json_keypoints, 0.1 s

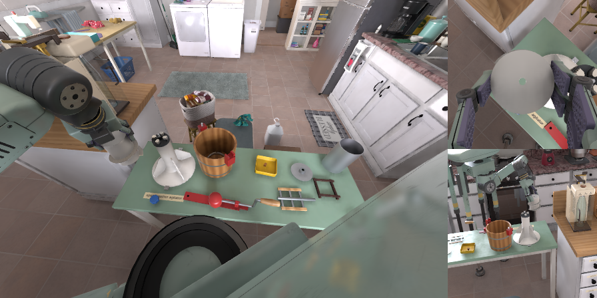R 633 122 894, 46 10 -88, 21 -98 -1, 68. Base. Camera 224 -34 1219, 56 -28 -78, -45 -90 0
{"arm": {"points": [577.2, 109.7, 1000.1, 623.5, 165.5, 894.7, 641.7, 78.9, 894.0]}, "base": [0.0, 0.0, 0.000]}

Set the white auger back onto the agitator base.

{"arm": {"points": [585.3, 73.6, 1039.3, 637.3, 120.3, 934.1, 647.2, 41.9, 933.9]}, "base": [0.1, 0.2, 0.000]}
